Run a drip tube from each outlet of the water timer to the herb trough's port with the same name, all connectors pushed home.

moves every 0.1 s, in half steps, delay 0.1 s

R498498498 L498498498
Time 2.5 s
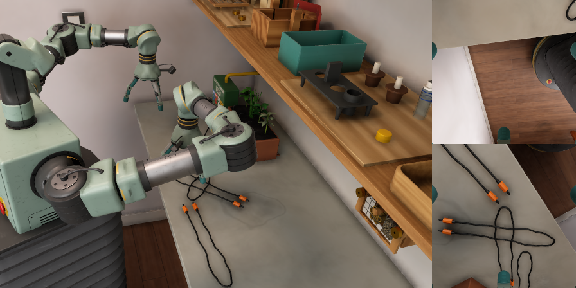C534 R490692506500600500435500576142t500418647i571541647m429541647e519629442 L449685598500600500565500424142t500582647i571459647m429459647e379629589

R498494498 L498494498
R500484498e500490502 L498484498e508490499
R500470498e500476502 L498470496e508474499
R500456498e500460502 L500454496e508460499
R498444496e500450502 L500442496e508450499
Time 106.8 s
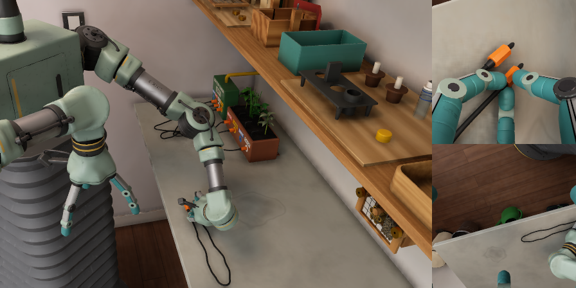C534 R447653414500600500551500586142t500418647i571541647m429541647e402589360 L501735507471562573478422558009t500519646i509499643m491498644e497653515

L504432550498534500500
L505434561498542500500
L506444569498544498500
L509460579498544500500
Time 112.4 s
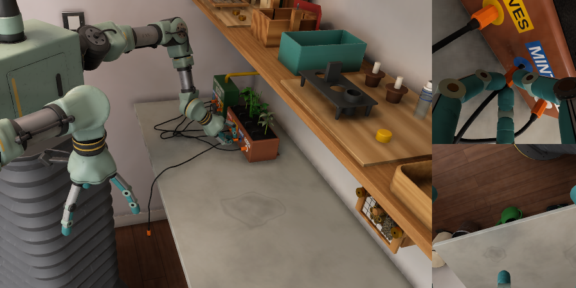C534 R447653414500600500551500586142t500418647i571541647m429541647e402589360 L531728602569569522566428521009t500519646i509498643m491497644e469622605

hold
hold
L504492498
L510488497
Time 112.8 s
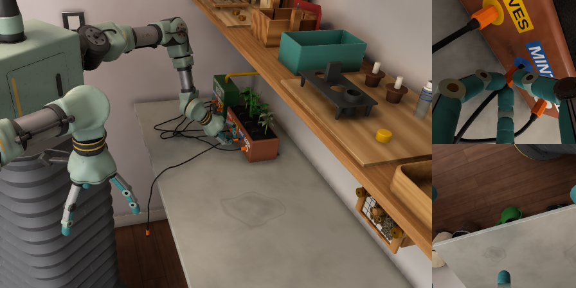C534 R447653414500600500551500586142t500418647i571541647m429541647e402589360 L531728602569569522566428521009t500519646i509498643m491497644e469622605

L514484499
L518486501
L520488506502500494500
L519490508505500488500
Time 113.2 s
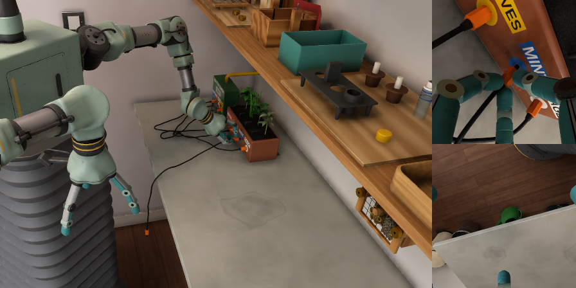C534 R447653414500600500551500586142t500418647i571541647m429541647e402589360 L533726602569569522566428521011t500519646i510496644m491496645e469621605

L515494507508500477500i489505494m511505494
L514496505511500467500
L512500505513500459500i490508494m511508493
L514500505514500457500
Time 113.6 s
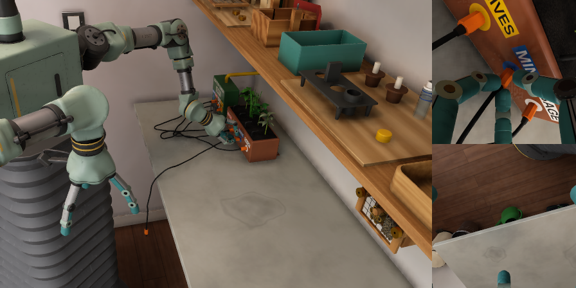C534 R446653414500600500551500586142t500418647i571541647m429541647e402589360 L534726602575562524559421519013t500519646i510493644m490493645e470624604

L522496506511500465500e525548468
L529490508508500475500e522530474
L531486511e513514485
L531486511
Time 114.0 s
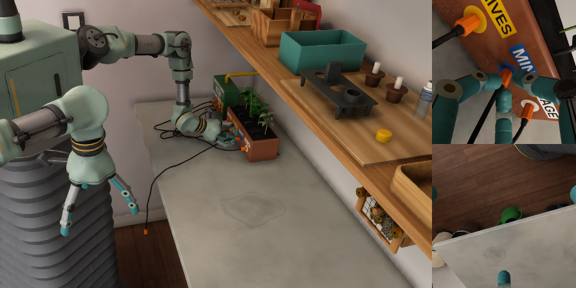C534 R446653414500600500551500586142t500418647i571541647m429541647e402589360 L534726602585545527543411514013t500519646i511494644m491494644e474631599

hold
hold
hold
L529494510
L529500510
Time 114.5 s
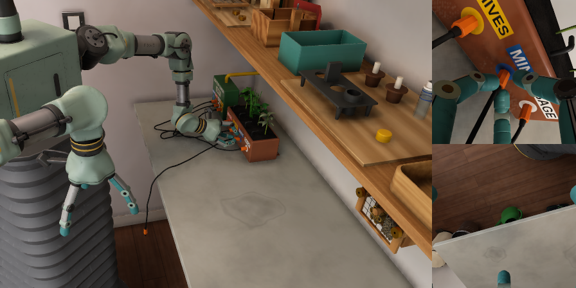C534 R446653414500600500551500586142t500418647i571541647m429541647e402589360 L534726602585544528542410513014t500519646i511492644m491492644e474632599

hold
hold
hold
hold
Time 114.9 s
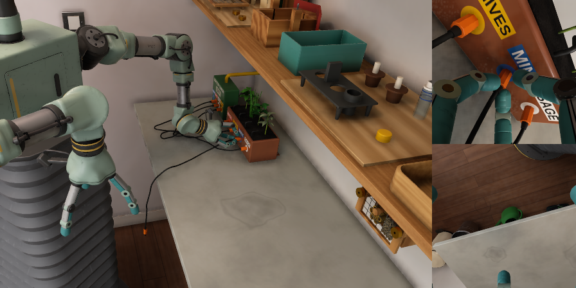C534 R446653414500600500551500586142t500418647i571541647m429541647e402589360 L535727603586544528542410513013t500519646i511493644m491493644e475633598

L516498505
L508504503
L496512500
L486514495
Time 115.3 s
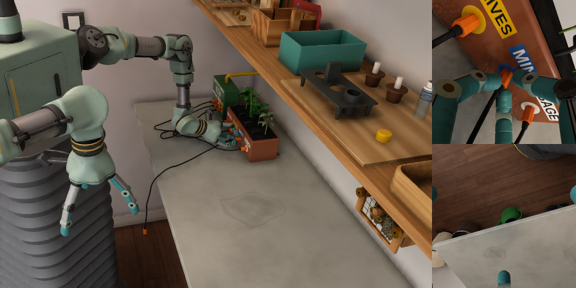C534 R446653414500600500551500586142t500418647i571541647m429541647e402589360 L535727602586543528541410513012t500519646i511495644m491495643e475634598

L486510495
L488506497i489500495m511501495
L490500497i489498496m510498496
hold
